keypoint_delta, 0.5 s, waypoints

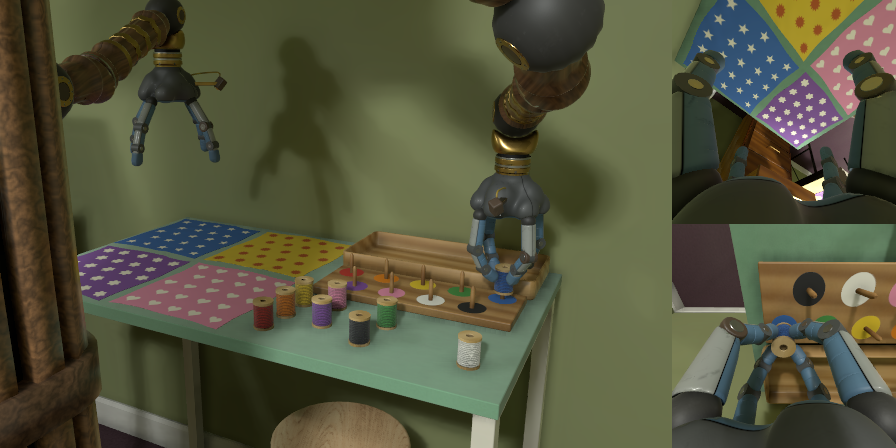R 304 382 1066, 1 100 0, -31 0 95, 30, tips 0 -25 178, 23 0 178, 0 25 178, -25 0 178. L -355 215 1371, 0 100 0, 89 0 -45, 195, tips 0 110 179, 110 0 179, 0 -110 179, -110 0 179. Base. Camera 1232, 0 27 96, 100 0 0

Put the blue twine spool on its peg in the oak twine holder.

R500513500495499515505499486t500507497i491501496m500491496r511499495 L500500500500500500500500500 B500500500
